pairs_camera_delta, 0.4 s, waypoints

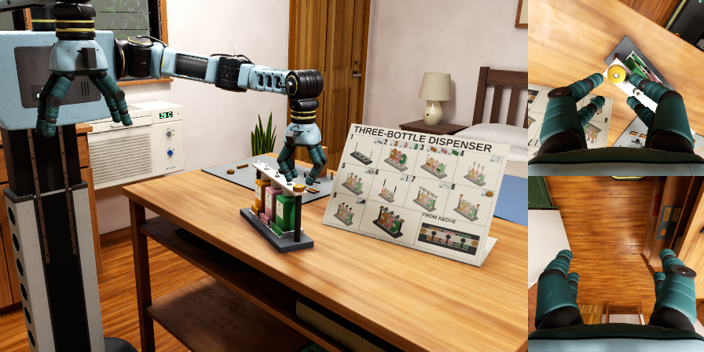R -301 -91 816, -1 95 31, 74 -20 64, 112, tips 19 -66 131, 19 66 131, -19 66 131, -19 -66 131. L 92 0 1181, 0 95 30, -91 -13 39, 33, tips 18 25 131, 19 -24 131, -19 -25 131, -19 24 131. Base. Camera 548, 1 -95 -31

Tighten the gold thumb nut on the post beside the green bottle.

R: position x=+0 y=+0 z=+0 | L: position x=-19 y=+0 z=-2 rotation rx=+0.3 ry=-58.6 rz=-18.6 thumb thumb_x=+0 thumb_y=+0 thumb_z=+0 index index_x=+0 index_y=+0 index_z=+0 middle middle_x=+0 middle_y=+0 middle_z=+0 ring ring_x=+0 ring_y=+0 ring_z=+0 | base forward=+0 left=+0 turn_left=+0.0
